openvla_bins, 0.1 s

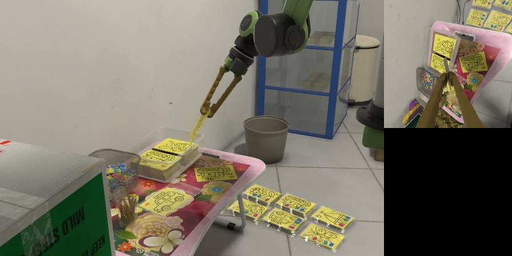R 44 -48 1180, -50 80 33, 87 46 19, 1. Camera 854, -3 -93 -38

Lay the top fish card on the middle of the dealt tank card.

135 136 124 127 117 124 0
